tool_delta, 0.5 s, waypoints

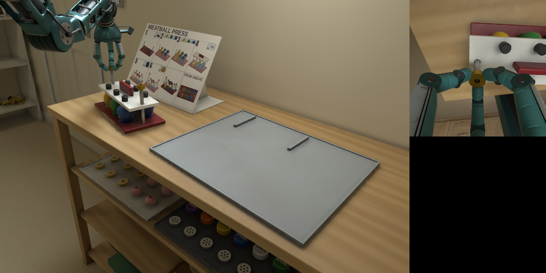R -335 315 1125, 0 100 -1, 17 -1 -99, 19, tips 0 -19 152, 15 9 152, -15 9 152. Base. Camera 468, 2 47 88, 100 -3 0

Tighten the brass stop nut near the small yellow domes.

R500499500500500440507t500496500i504502501m497502501 B500500500
